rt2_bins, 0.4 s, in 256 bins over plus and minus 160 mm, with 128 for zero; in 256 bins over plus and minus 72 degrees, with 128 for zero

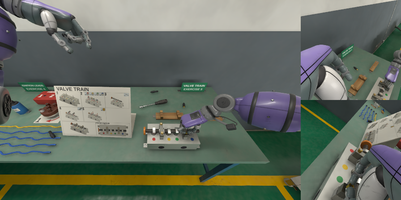R 378 -176 114, 0 5 -100, 1 100 5, 0, tips 18 34 106, 19 55 108, 7 45 63, -10 42 56. L 461 223 488, -40 -49 -77, -77 64 0, 25, tips 15 -19 125, 15 -75 125, 6 -43 74, -10 -40 66. Base. Head 0 42. Camera 117 0 575, 74 0 -67, 0 -100 0

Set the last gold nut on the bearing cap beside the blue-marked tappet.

0 129 126 129 127 128 89 255 128 130 127 128 127 128 128 128 128 128 129 128 128 128 128 128 128 128 189 128 128 128 128 128 128 128 128 128 128 128 128 128 128 128 128 128
